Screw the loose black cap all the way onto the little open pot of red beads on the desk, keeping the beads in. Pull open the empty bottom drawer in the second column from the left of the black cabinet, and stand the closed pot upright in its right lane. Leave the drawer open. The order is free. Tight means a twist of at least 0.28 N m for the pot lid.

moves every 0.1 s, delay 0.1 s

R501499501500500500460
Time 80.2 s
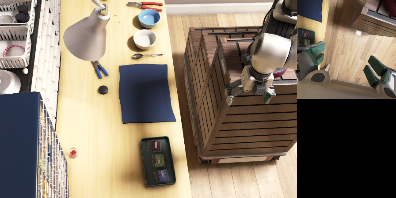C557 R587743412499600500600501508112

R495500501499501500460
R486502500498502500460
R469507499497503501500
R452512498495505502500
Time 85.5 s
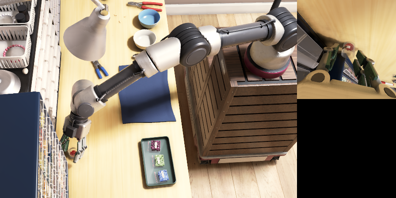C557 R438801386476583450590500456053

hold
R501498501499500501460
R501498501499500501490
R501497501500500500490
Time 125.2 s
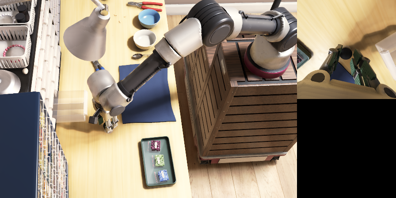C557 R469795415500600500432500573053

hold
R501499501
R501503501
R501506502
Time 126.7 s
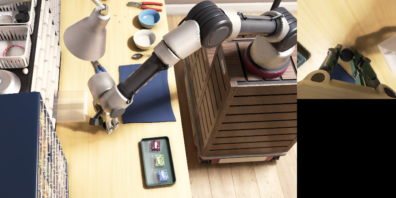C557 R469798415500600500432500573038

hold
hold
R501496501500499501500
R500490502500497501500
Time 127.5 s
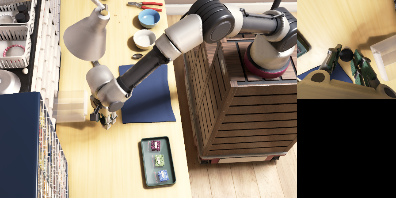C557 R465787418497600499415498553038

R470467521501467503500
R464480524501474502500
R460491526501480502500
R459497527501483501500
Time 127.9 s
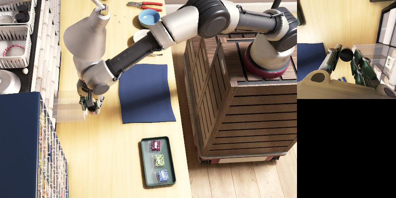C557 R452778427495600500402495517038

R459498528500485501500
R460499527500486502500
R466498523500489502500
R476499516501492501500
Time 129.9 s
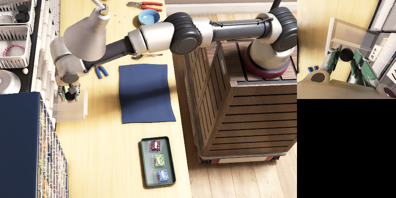C557 R432787441493600500400493493038

R502503502
R502502503
R501502503
R501504502
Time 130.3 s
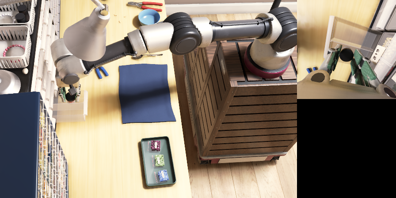C557 R433788441493600500401493493038

R501509502
R502512501
R502509501
R501504501
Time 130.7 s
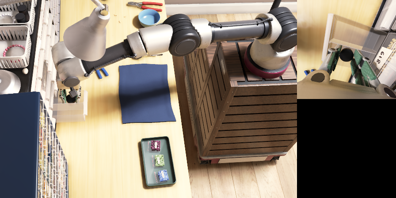C557 R433793441493600500400493493038

hold
hold
hold
hold
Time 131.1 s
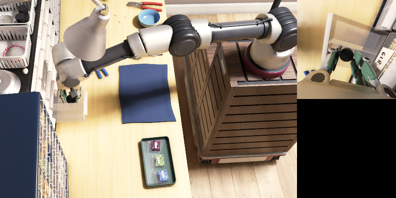C557 R433793441493600500400493493038

R501501501499500500512
hold
hold
hold
hold
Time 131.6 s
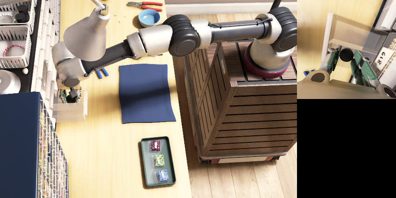C557 R433793441493600499400493493049

hold
R501495501
R501487501
R502477501
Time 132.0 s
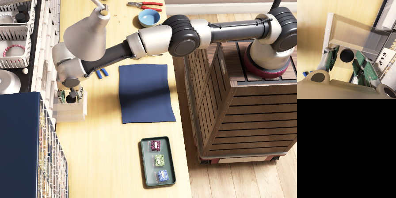C557 R432793441493600499400493493050

R505466502
R512464504
R526470508
R537481510
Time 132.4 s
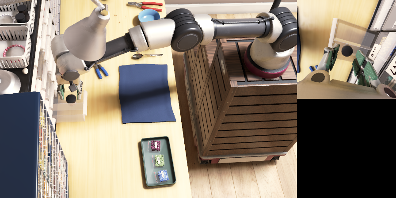C557 R435781442493600499400493493050

R537488510
R528493508
R515496505
hold
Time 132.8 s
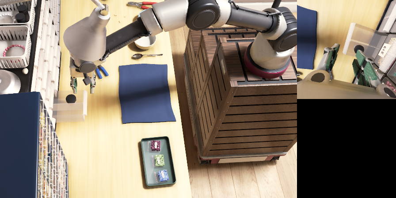C557 R448778445493600499401493493050

hold
hold
hold
hold
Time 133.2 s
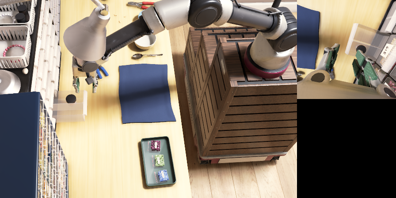C557 R448778445493600499400493493050

hold
hold
hold
hold
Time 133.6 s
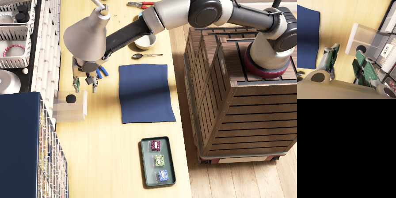C557 R448778445493600499400493493050

hold
hold
hold
hold
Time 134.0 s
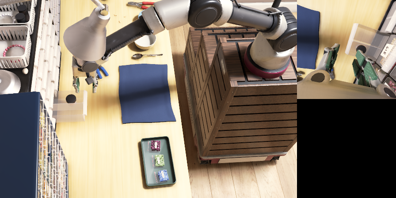C557 R448778445493600499400493493050

done
